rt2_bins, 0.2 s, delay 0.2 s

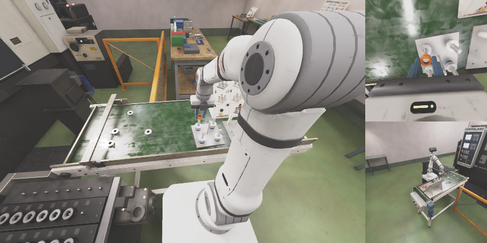R 453 2 129, -1 0 -100, -3 -100 0, 27. Base. Head -6 48. Camera 2 142 597, 66 -7 -74, -10 -100 0

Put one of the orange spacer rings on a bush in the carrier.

0 128 128 118 128 128 128 255 128 128 128 128 128
